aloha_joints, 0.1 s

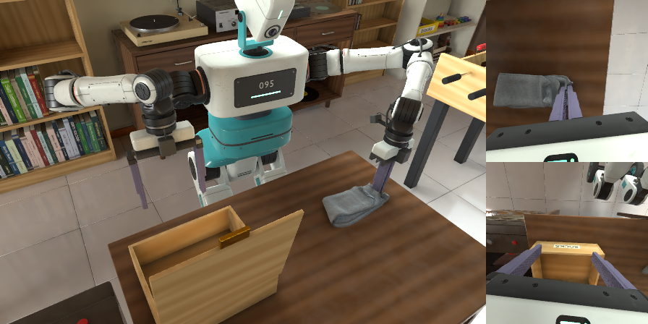R joints 146 74 -121 118 -73 97 -139, 383 -356 152, 17 0 -98, 0 100 0, 128. L joints 111 51 -112 106 -76 76 -116, 455 226 16, 3 -9 -100, -21 97 -9, 5. Torso joints 220. Base. Camera 996 -451 718, -72 32 -62, 40 92 0
[1.944, 0.888, -1.960, 1.847, -1.333, 1.332, -2.033, 0.04, 2.557, 1.300, -2.109, 2.053, -1.279, 1.701, -2.429, 1.00, 0.220, 0.000, 0.000, 0.000]

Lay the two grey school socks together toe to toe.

[1.963, 0.859, -1.937, 1.832, -1.305, 1.360, -2.019, 0.00, 2.557, 1.301, -2.109, 2.052, -1.279, 1.702, -2.429, 1.00, 0.220, 0.000, 0.000, 0.000]
